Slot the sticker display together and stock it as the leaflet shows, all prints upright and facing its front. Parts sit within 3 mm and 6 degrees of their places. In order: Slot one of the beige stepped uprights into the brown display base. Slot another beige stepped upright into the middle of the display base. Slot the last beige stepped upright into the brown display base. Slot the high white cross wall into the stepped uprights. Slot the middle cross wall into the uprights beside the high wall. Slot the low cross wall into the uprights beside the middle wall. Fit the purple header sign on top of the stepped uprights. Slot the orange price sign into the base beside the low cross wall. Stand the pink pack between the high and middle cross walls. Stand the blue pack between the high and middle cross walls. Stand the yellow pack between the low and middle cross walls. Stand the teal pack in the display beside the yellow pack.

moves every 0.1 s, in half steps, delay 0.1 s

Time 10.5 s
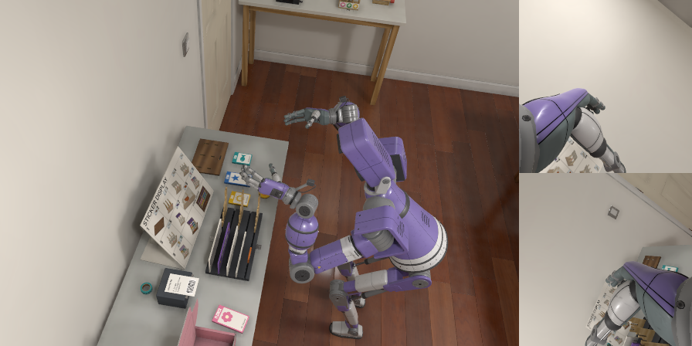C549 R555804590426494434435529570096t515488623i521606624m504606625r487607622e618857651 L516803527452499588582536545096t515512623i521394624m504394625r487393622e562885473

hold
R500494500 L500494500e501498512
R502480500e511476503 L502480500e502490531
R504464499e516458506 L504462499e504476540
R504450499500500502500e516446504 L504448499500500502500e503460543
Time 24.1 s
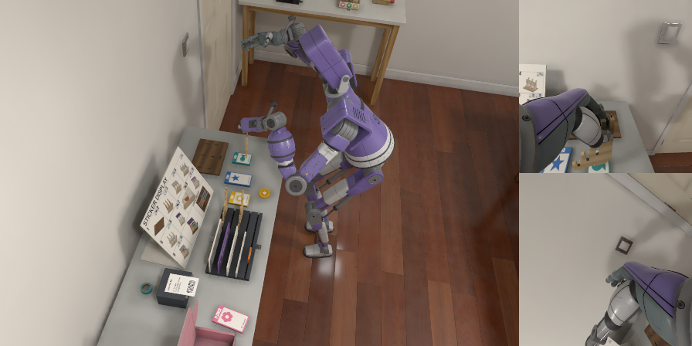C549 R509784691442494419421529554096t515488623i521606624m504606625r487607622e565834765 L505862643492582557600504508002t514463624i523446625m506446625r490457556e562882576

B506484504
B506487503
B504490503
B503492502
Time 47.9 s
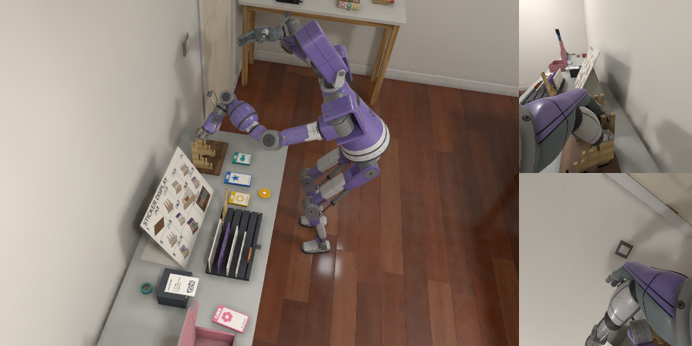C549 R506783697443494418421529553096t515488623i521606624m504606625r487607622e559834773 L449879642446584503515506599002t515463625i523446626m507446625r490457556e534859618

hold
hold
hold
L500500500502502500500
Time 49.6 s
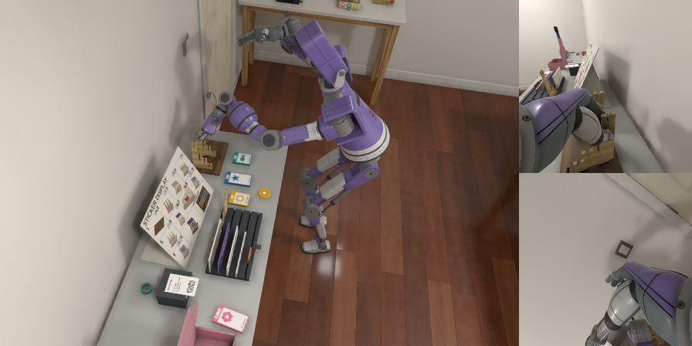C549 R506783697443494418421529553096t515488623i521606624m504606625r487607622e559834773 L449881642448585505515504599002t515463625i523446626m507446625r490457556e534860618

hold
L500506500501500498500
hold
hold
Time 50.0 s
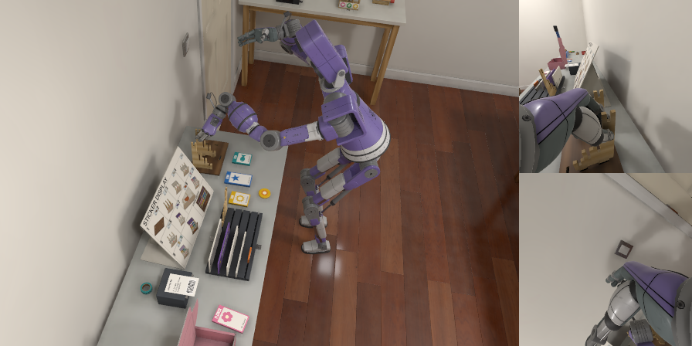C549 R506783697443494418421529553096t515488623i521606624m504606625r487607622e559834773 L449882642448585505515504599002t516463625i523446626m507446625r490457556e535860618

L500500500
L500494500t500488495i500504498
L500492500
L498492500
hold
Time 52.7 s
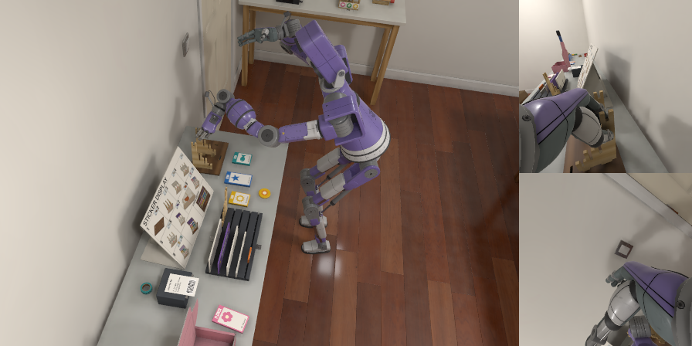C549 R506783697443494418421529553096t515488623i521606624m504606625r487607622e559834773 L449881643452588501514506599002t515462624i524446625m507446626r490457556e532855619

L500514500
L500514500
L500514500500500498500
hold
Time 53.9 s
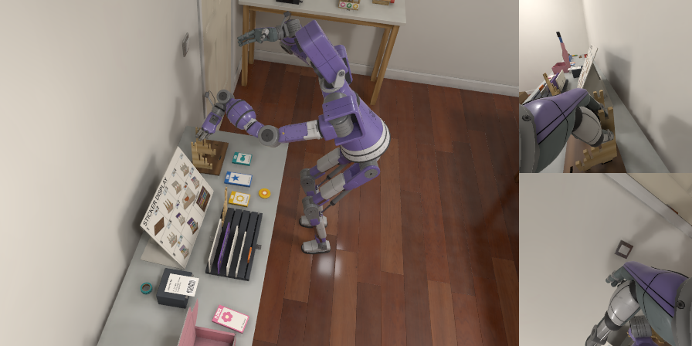C549 R506783697443494418421529553096t515488623i521606624m504606625r487607622e559834773 L449881642452588500514507599002t515463625i524446625m506446626r490457556e532855619

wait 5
L500504498500502498500
L500506498501504498500
L500506498501504498500
hold
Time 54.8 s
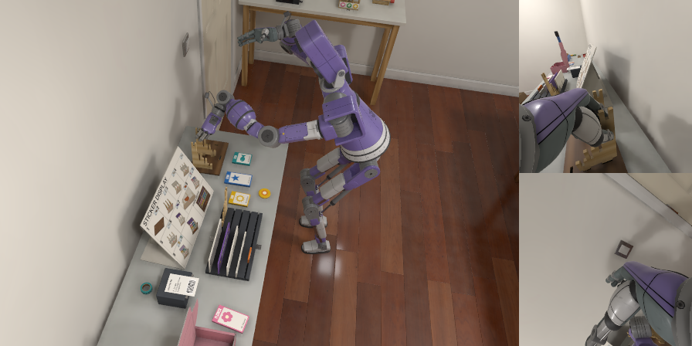C549 R506783697443494418421529553096t515488623i521606624m504606625r487607622e559834773 L449882642453588501516507599002t515463625i524446625m506446626r490457556e532855619

hold
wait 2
L500502500
L501504498
hold
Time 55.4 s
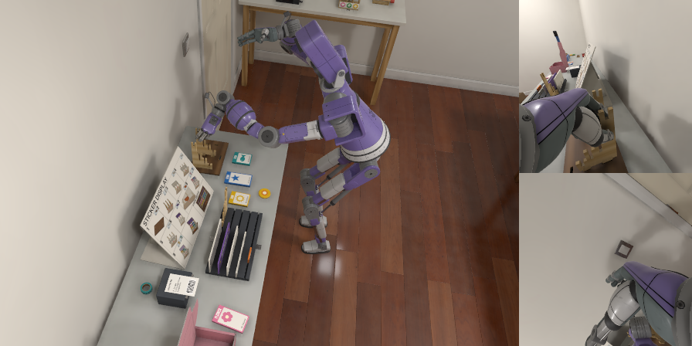C549 R506783697443494418421529553096t515488623i521606624m504606625r487607622e559834773 L449883642453588502516507598002t515463625i524446625m506446626r490457556e532856618

L500502498
L500502500
L500502500
L500504498
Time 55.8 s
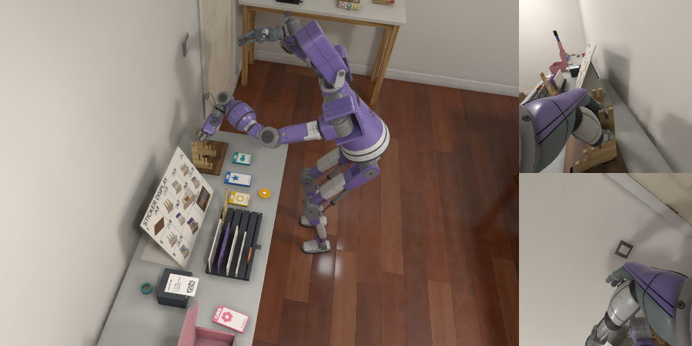C549 R506783697443494418421529553096t515488623i521606624m504606625r487607622e559834773 L449883642453588502516507598002t515463625i524446625m506446626r490457556e532856618

hold
L500506500
hold
hold
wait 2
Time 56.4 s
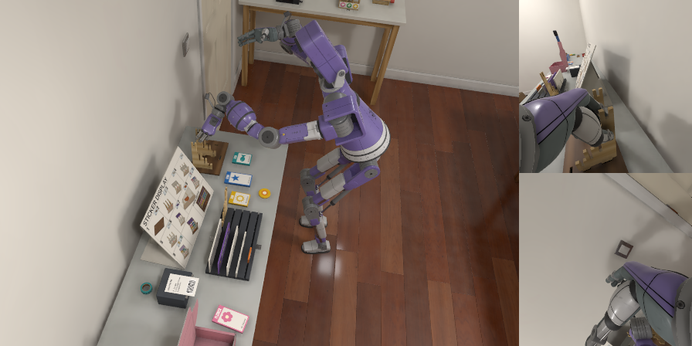C549 R506783697443494418421529553096t515488623i521606624m504606625r487607622e559834773 L449883642453588502516507598002t515463625i524446625m506447626r490457556e532856618

L500504500
hold
L500502500
L500502502
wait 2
L500504500
L500504502
L500506502
hold
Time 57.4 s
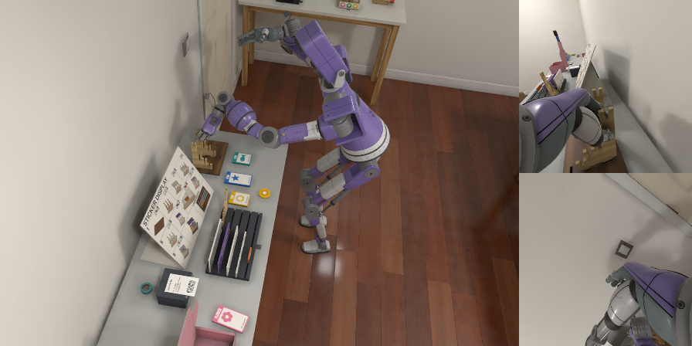C549 R506783697443494418421529553096t515488623i521606624m504606625r487607622e559834773 L450883642453588502516507598002t515463625i524446625m506447626r490457556e533856618

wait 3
L500502498
L500498498
L500496498
Lt500487496i498505499
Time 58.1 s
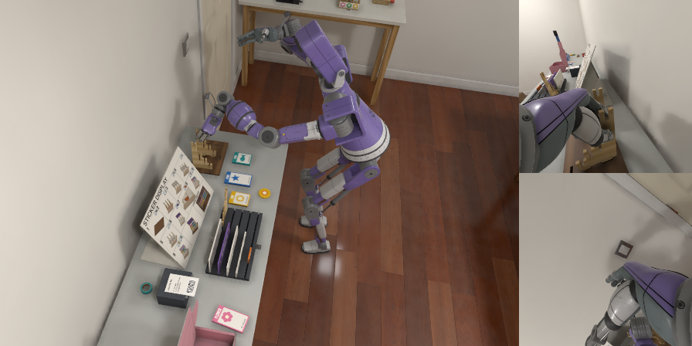C549 R506784697443494418421529553096t515488623i521606624m504606625r487607622e559834773 L450883642453588502516507598002t515463625i524446625m506446626r490457556e532856618

hold
hold
hold
L500502500
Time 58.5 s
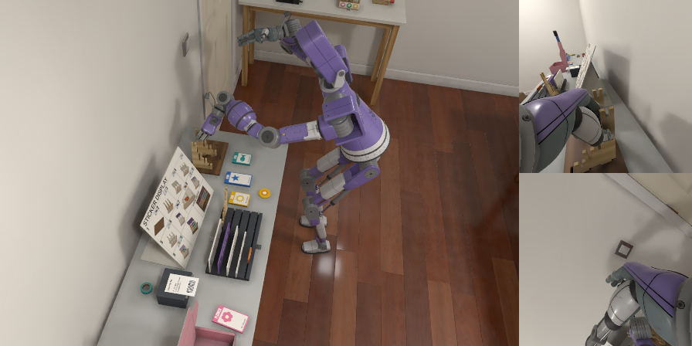C549 R506783697443494418421529553096t515488623i521606624m504606625r487607622e559834773 L450883642453588502516507598002t515462625i524445626m506446626r490457556e532856618

hold
L500504500
hold
L500506502
hold
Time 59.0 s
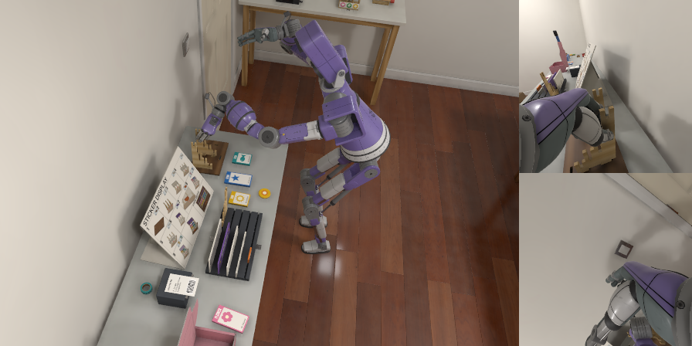C549 R506783697443494418421529553096t515488623i521606624m504606625r487607622e559834773 L449883642453588502516507598001t515462625i524445626m506446626r490457556e532856618

L500506500
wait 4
L500502500
L500498500498500500500
L496496499499502502500
L494496500
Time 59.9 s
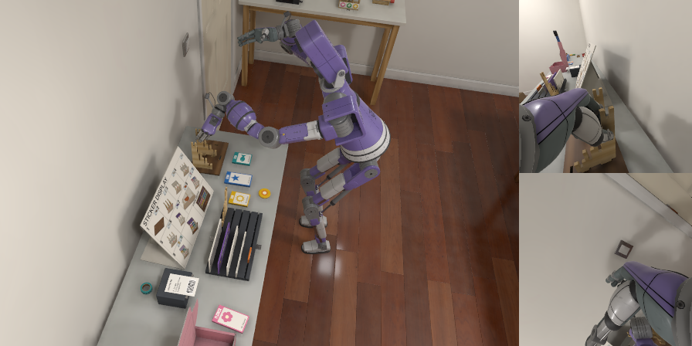C549 R506783697443494418421529553096t515488623i521606624m504606625r487607622e559834773 L450883642453588501516507598001t515462625i524445626m506446626r490457556e533856618

hold
hold
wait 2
L500500498
hold
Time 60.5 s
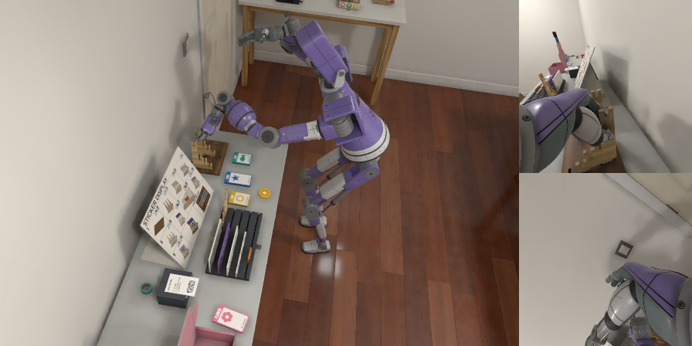C549 R506783697443494418421529553096t515488623i521606624m504606625r487607622e559834773 L449883642452588502517508598001t515462625i524445626m506446626r490457556e532856618

hold
hold
L502500500
L506500499
hold
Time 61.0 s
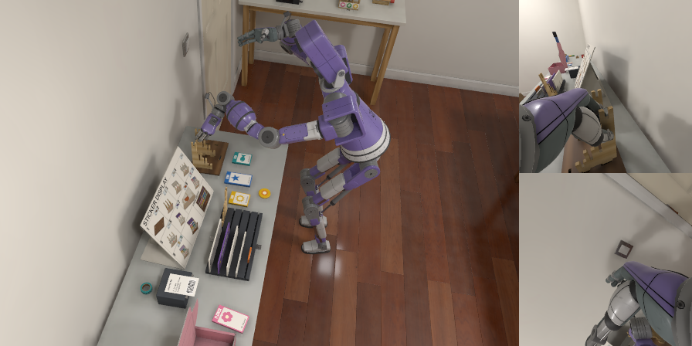C549 R506783697443494418421529553096t515488623i521606624m504606625r487607622e559834773 L449883642452588502517508598001t515462625i524445626m506446626r490457556e532856618

hold
hold
Lt499488496i499506497
hold
hold
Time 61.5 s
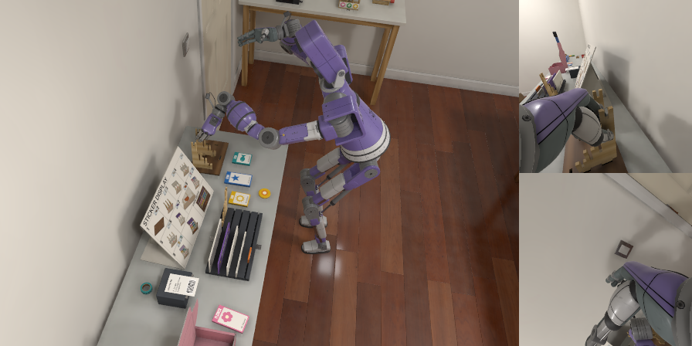C549 R506783697443494418421529553096t515488623i521606624m504606625r487607622e559834773 L449883642452588502517508598001t515462625i524446626m506446626r490457556e533857617

L500500502
hold
L500500502
hold
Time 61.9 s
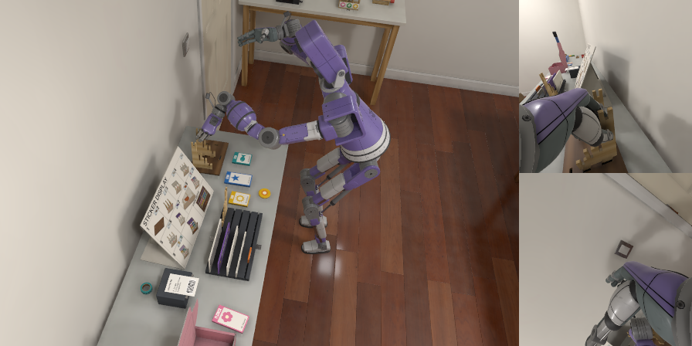C549 R506783697443494418421529553096t515488623i521606624m504606625r487607622e559834773 L449883642452588502517507598001t515462625i524446625m506446626r490457556e533857618

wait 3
L500498500
L500496500
L498496500499496496500
L496498501500494494500
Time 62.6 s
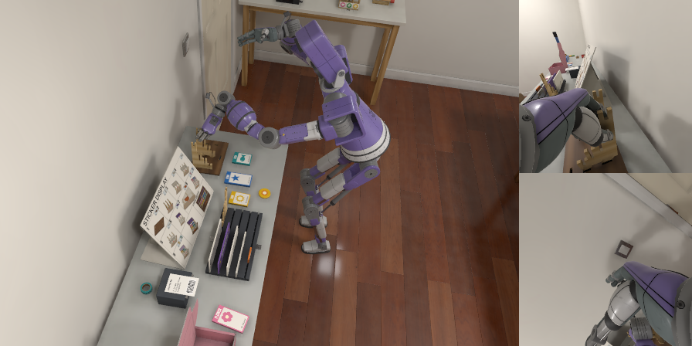C549 R506783697443494418421529553096t515488623i521606624m504606625r487607622e559834773 L449882642452588501517508598001t515462625i524446625m506446626r490457556e533856618

hold
L498500500501500498500
hold
hold
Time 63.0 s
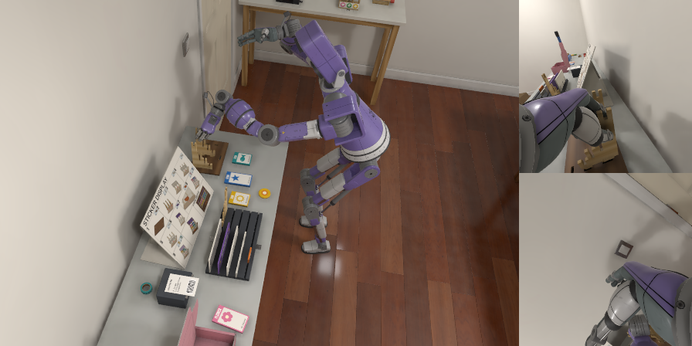C549 R506783697443494418421529553096t515488623i521606624m504606625r487607622e559834773 L449882642455589501515506599001t515462625i524446625m506446626r490457556e532854620

hold
L500502500501500496500e495490497
L500502500502500491500e493482498
hold
hold
